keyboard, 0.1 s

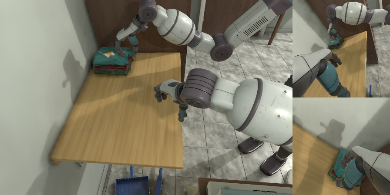R -139 575 879, -1 100 0, -99 -1 16, 41, tips 21 27 153, 30 89 154, 6 89 154. L 57 567 485, -5 100 7, 53 8 -84, 97, tips 21 1 153, 30 -116 155, 6 -116 155. Base. Camera 1491, -5 72 69, 100 7 0

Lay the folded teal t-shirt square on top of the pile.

R> d5 r8 w1 z4 thumb 0 2 0 index 0 -2 0 middle 0 -2 0
